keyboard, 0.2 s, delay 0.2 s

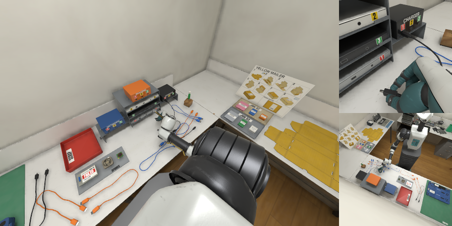R -87 667 539, -57 79 24, 39 0 92, 1, tips 16 35 124, 16 57 126, 7 45 63, -10 43 56, -22 42 51. Base. Head -50 48. Camera 748, 0 75 67, 100 0 0

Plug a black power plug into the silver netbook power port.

> a7 f7 w18 e8 x1
